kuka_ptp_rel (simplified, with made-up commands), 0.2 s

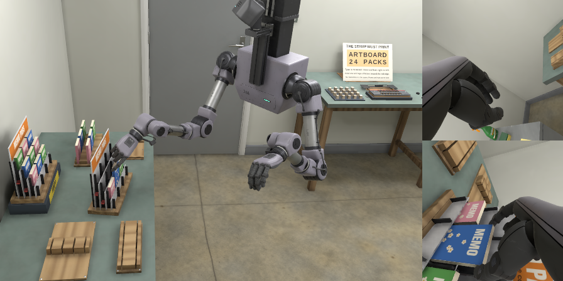R joints 33 -5 80 -8 -58 -47, 710 -267 167, 43 -48 -77, 80 59 8, 47, tips 16 4 124, 24 88 126, 5 44 64, -12 42 57, -28 40 52. L joints 9 25 131 11 -69 0, 539 355 294, 55 22 -80, -83 24 -50, 14, tips 15 -32 124, 22 -62 125, 5 -61 125, -12 -62 122, -31 -63 110. Torso joints 463. Base. Camera 1601 1037 1189, -66 -57 -50, -68 73 6

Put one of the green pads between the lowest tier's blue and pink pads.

R: PTP_REL {A1 -0.58, A2 0.11, A3 -0.86, A4 0.03, A5 1.44, A6 0.14}
R: GRIP(31.8)
R: SET_thumb({thumb_x -1.0, thumb_y -0.2, thumb_z 0.0})
L: GRIP(14.6)
